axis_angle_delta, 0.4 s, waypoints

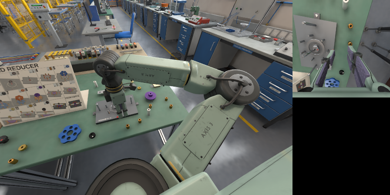R 559 -33 113, 1 0 -100, -100 -7 -1, 36. Base. Camera 231 -30 522, 64 -26 -72, -38 -93 0

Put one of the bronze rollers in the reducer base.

position: -3.9 -0.8 -4.6; rotation: -0.12 0.34 0.93 2.0
base: 0.0 0.0 0.0
